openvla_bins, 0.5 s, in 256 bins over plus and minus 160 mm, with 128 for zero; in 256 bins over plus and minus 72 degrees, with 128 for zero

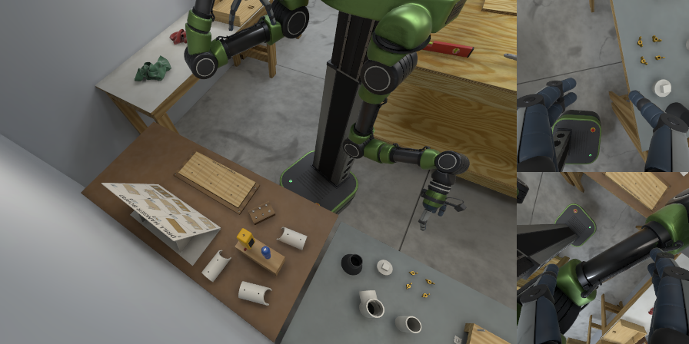R -22 -519 858, 7 55 83, -100 7 4, 126, tips 0 -75 146, 12 74 147, -12 74 147. L 637 174 914, 29 73 61, -77 56 -30, 76, tips 0 47 146, 12 -46 147, -12 -46 147. Base. Camera 1907, -11 -50 -86

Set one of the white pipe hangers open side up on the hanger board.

136 139 115 129 141 112 218 128 138 128 128 118 128 128 118 128 128 128 128 128 128 128 153 128 128 128 128 128 128 128 128 128 128 128 128
